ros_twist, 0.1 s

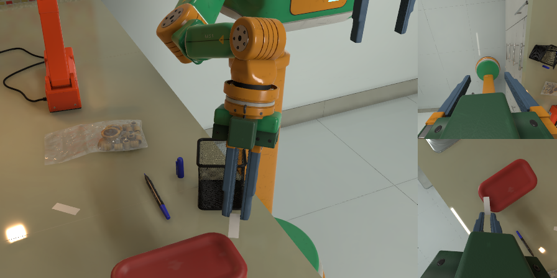R 475 -352 109, 23 -21 -95, -63 -77 2, 14. L 329 -23 258, 0 0 -100, 0 -100 0, 80. Camera 917 -588 563, -76 33 -56, 40 91 0

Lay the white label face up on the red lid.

right_twist: {linear: {x: 0.019, y: -0.086, z: -0.004}, angular: {x: 0.04, y: 0.06, z: 0.65}}
right_gripper: {position: 0.012}
left_twist: {linear: {x: 0.000, y: 0.000, z: 0.000}, angular: {x: 0.00, y: 0.00, z: 0.00}}
left_gripper: {position: 0.080}
